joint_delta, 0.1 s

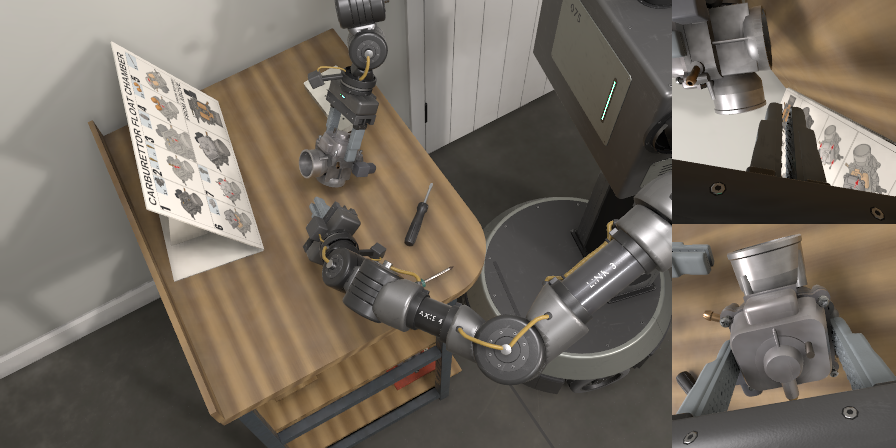R joints 99 41 -110 123 -47 -25 -29, 532 -158 888, 45 35 -82, 29 -93 -24, 72. L joints 64 22 -76 76 -32 19 94, 610 -48 867, 9 -93 -35, 73 30 -61, 5. Torso joints 672. Base. Camera 623 654 1989, -3 -50 -86, -96 26 -12

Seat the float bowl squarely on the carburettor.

R509487499491486514513490 L500501500501500500500502
